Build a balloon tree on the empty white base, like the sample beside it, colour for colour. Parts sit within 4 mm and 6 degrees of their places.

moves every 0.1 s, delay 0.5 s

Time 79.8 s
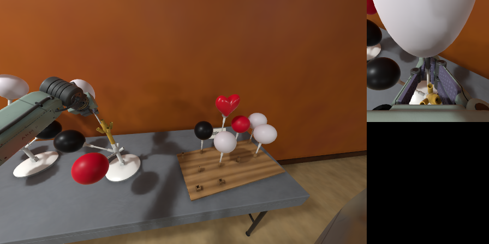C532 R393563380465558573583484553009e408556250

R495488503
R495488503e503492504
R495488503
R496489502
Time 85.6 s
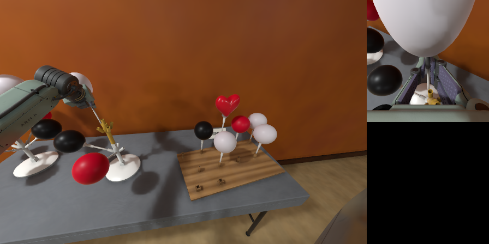C532 R391557383464559573584485553009e410553254

R502506499
R502505499
R502505499
R502506498
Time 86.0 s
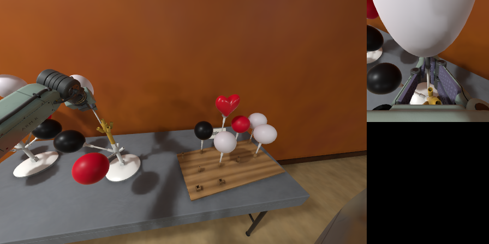C532 R392560382464559573584485553009e409554253

R502506498
R502504499
hold
R501501500
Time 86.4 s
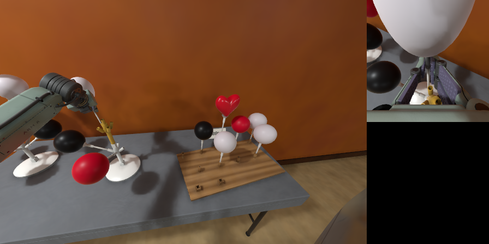C532 R392562382464559573584485553009e409555252

hold
hold
R498495501
R496490502
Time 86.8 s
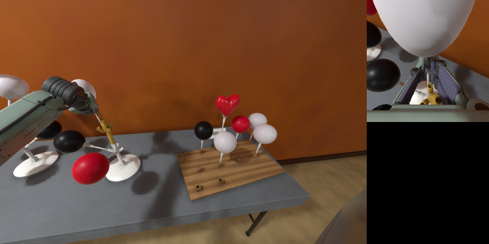C532 R393564381464559573584485553009e409556251

R495487503
R495487503e503492505
R495488504e503493505
R495487503e503494505
R495488503e503495505
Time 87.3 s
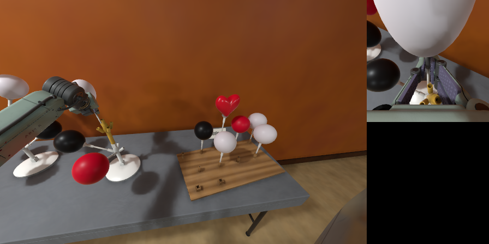C532 R393563382465559573584485553009e409556252

R496489503
R497493502
hold
hold
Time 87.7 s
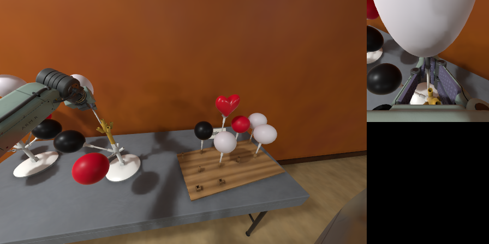C532 R390557383465559573584485553009e410553254

hold
R501500499500500499500
R502500497500500497500
R503501495500499496500
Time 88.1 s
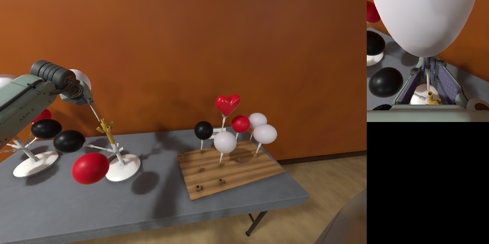C532 R389553384465559573584485553009e411551256

R503501495500499496500
R503503497
R503504498
R502505499
R502505499
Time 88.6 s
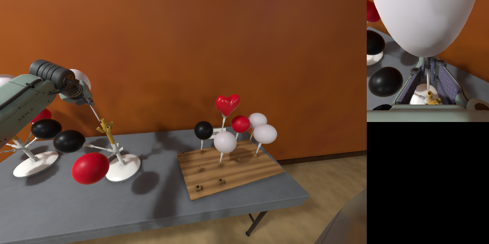C532 R390553383466560573583483553009e410552255

R502506499
R502506498
R502505498
R502505499
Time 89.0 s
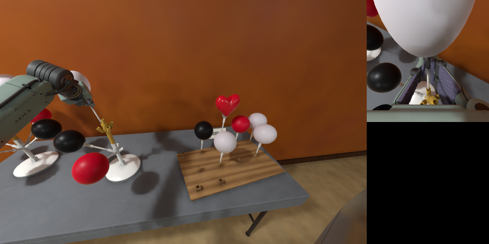C532 R391555382467561572582481554009e410553254

R502505499
R503506499
R503505499
R502505499
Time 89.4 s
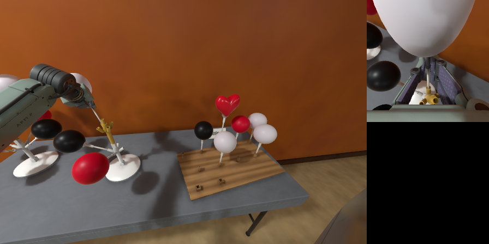C532 R392557381467561572582481554009e409554253

R502505498
R502506498e500498496
R502506499e500498497
R502507499e499501498
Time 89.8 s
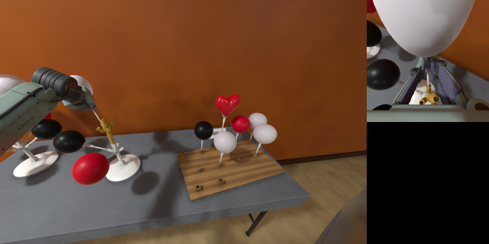C532 R393559381467561572582481553009e409555252

R499500501
hold
hold
hold
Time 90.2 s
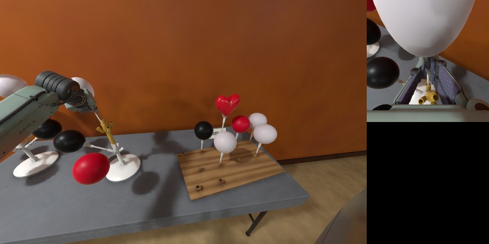C532 R394561380467560573582481553009e409555251

R499500500
hold
hold
hold
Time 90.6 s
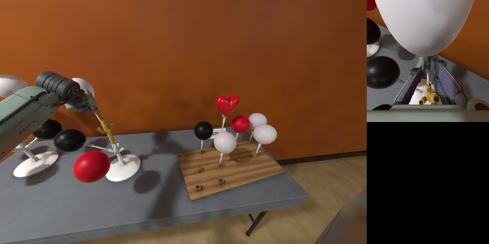C532 R394561380467561572582481553009e409555251

R500500500500500500533
hold
hold
hold
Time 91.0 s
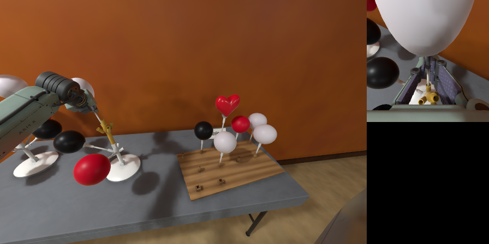C532 R393561380467561572582481554009e409555251

hold
hold
hold
hold
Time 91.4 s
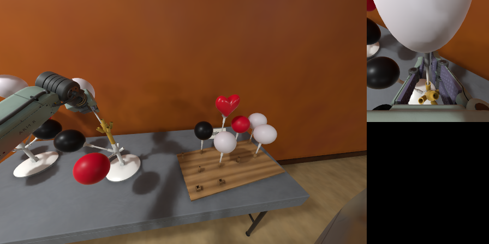C532 R393561380467561572582481554022e409555251

hold
hold
R503495493500500500492
R506489486
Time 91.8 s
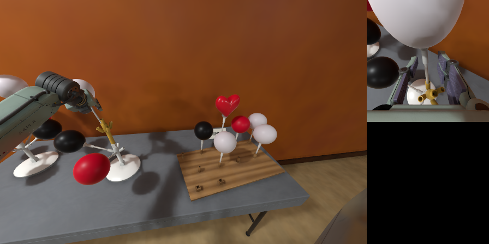C532 R393561380467561572582481554042e409555251

R509483480
R511483480
R516487483499500500500
R524491488499500501500e505488491
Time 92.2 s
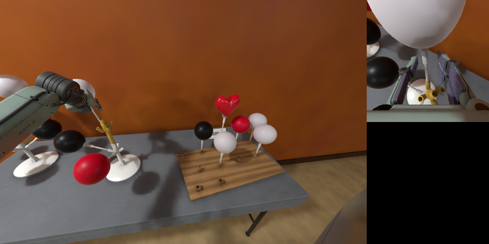C532 R394561379467561572582481553041e409555250

R535500493498501502500e502495500
R546506497498501503500e500502509
R551514501498502504500
R553520503497502504500
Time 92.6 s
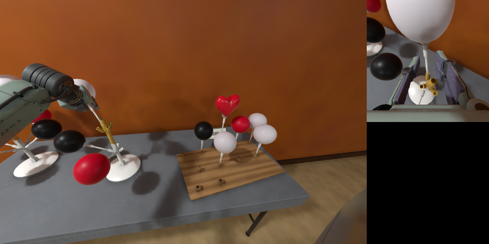C532 R399554371467561572582481554034e410552244

R551524503497503504500e501500519
R552527503498503505500e499508524
R548530503498503505500
R547532503498504505500
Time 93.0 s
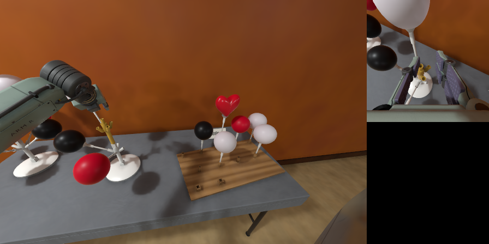C532 R417556370465561571584486553034e410550246

R546533503498504505500
R546535503498504505500
R543536502499505505500
R544538501499506505500e507511533
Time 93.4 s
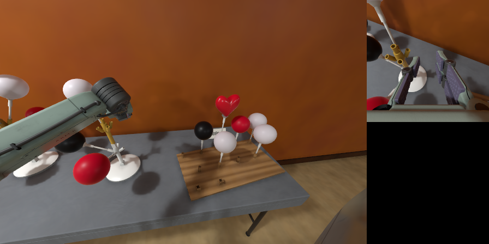C532 R438567371464561571587494550034e411551255

R542538500499505504500e507519537
R542538500500505504500e510518538
R541538499501506504500
R542539498501507504500
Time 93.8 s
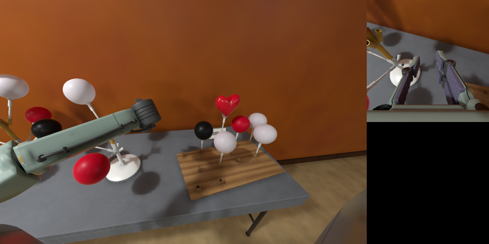C532 R457582373463559572590502544034e414551267

R542538498501507504500
R543537497502507504500
R544536495503507503500e525512537
R546536494504508503500e529507537
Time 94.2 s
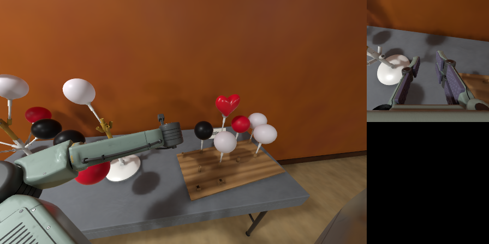C532 R475598373465556575593508537034e418558283

R547533493504509502500e531510535
R548531492505509501500e531517534
R550527491506510500500
R551523490507510499500
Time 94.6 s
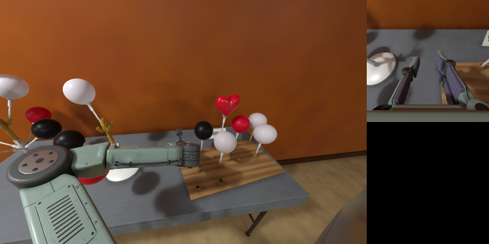C532 R494614371470552580595512528034e427563299

R553516488508511498500
R555511488509511497500
R555504488510511496500
R554499489510510495500
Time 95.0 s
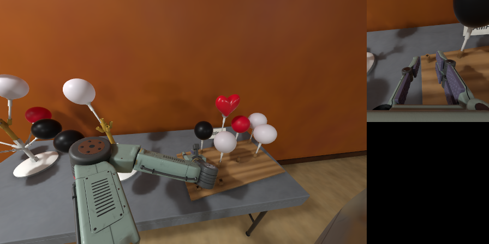C532 R514627368480545587598513516034e441569314

R546493491509509495500
R539491493507507495500e525511509
R527491497505505496500e515510505
R519494500504504497500
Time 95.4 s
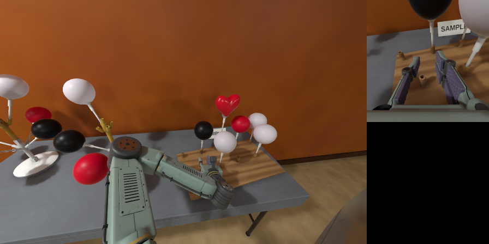C532 R537632364496533594600508502034e458578324

R510496501
hold
hold
hold
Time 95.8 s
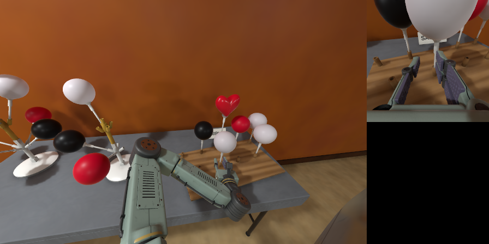C532 R553629361507523597600502493034e469583329

R500502506
R501503513
R501504520500500499500
R501505523500500499490
R502505523
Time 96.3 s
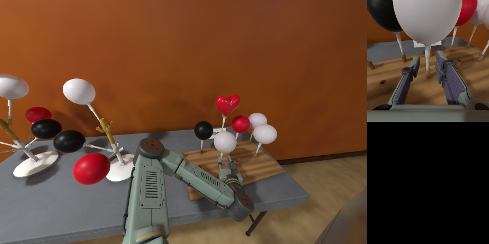C532 R556628361509521597600500490034e470583329

R502505522
R502504518
R501503513
R501501506
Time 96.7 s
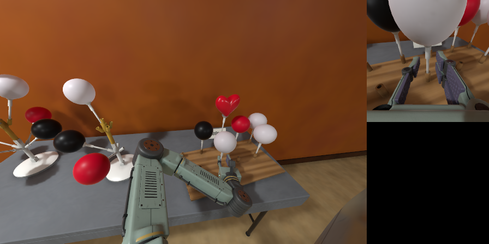C532 R556629367509520597600500491034e469583329

hold
R500500500
R500500500500500500476
hold
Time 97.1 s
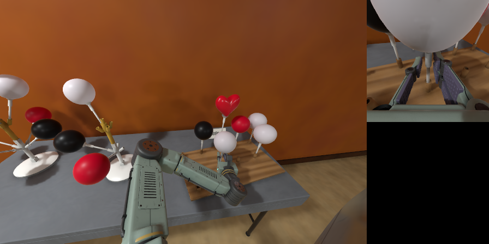C532 R557631376509520597600500491024e469584329

hold
hold
hold
hold
hold
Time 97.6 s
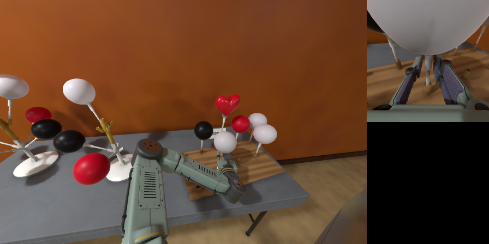C532 R557631377509521597600500491022e469584329

hold
hold
hold
R500491500
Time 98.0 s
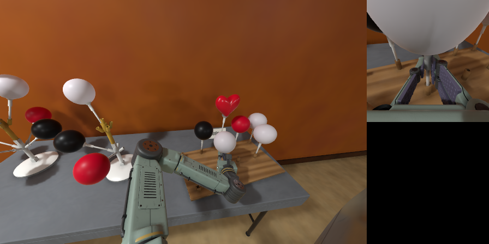C532 R557631377509521597600500491011e469584329

R500482500
R500474500
R500471500e495480498
R498468500
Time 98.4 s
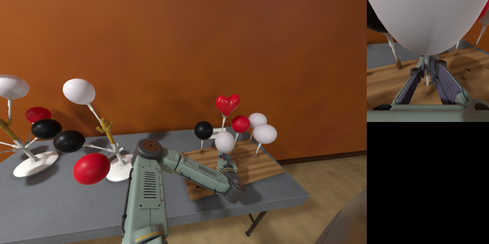C532 R557631377509520597600500491009e469584329

R494466501500499500500
R482464501501496499500
R471463502502493497500
R461464502501491496500
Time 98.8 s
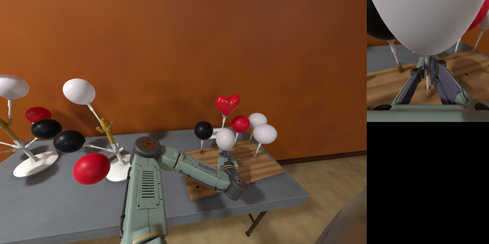C532 R557624377509521597600500490008e467578328

R455465501500489496500
R451468499499488496500e470483481
R451470497498488496500
R450471496497487496500
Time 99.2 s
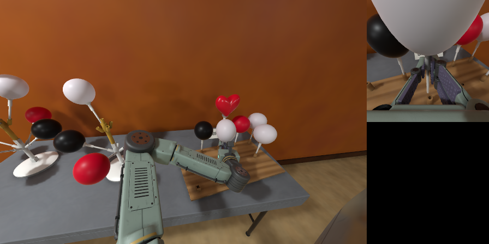C532 R552609377506520598600499494008e461570325

R449472495497487496500
R450474494497488496500
R449475493497488496500
R449476492497488496500
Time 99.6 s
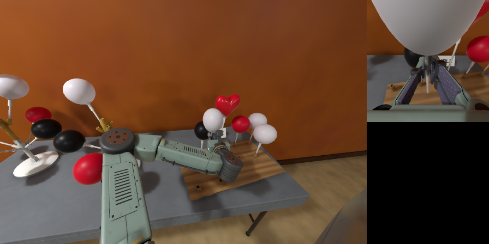C532 R533595377493521598599492509008e447563317

R449477492498488496500
R447478491499488496500
R448480491499489496500
R448481491500489496500
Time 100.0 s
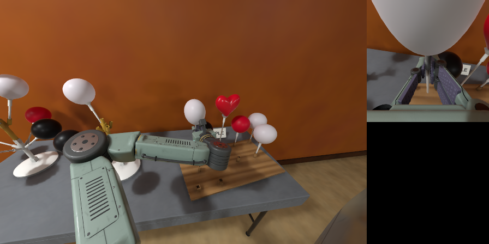C532 R512583374477527594595487527008e434560306

R446482491500489496500
R447483491501489497500e480490460
R445483491502489497500e482484454
R446484491502490497500e484492457
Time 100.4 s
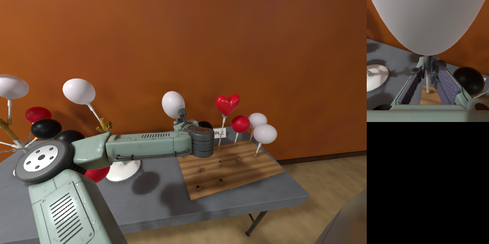C532 R490573370464531588589482543008e423560293

R445485491502490496500
R446487491503491497500
R446488491504491498500
R445488492505490498500
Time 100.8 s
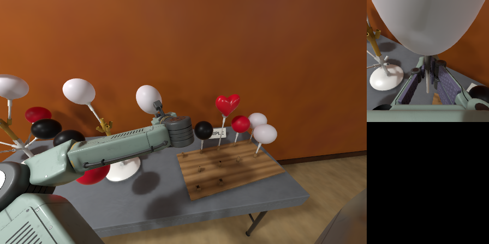C532 R467566366452533582580477556008e415557276

R444489492505490498500
R446490492506491498500
R445490492506491498500
R445491493506491498500
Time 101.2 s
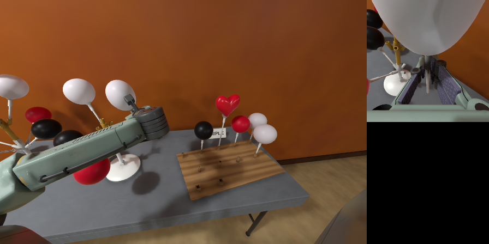C532 R444560362443533576570471565008e409561260

R445493493507491499500e497510478
R452496494507493499500
R458497495506494499500
R470500498504495500500
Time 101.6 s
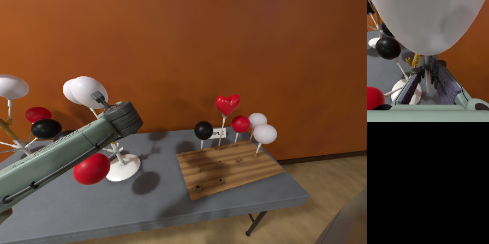C532 R421555358434529570560464572008e406566249

R480503500503496500500
R492507503502498500500
R500511504
R503509503
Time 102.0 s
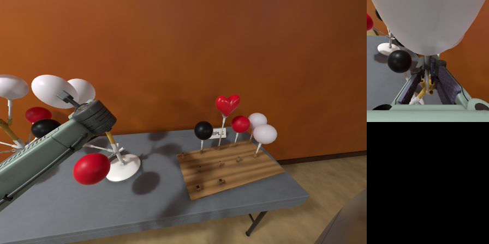C532 R399553355427525564550456574008e405571241

R502503501
hold
hold
R500500501
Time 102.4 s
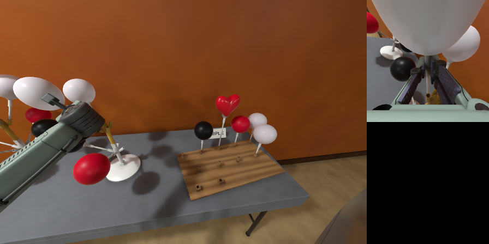C532 R392555356424522562547453575008e404574241

R500501502
R501503504499501499500
R501505504
R502505503
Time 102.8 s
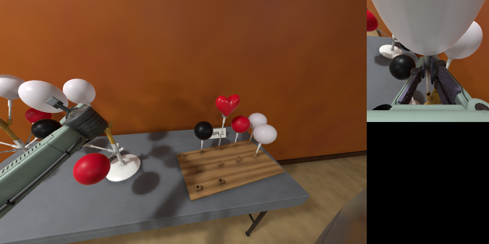C532 R392556356424522562547453575008e404574241

R502505502
R502505502
R502505502
R502505502
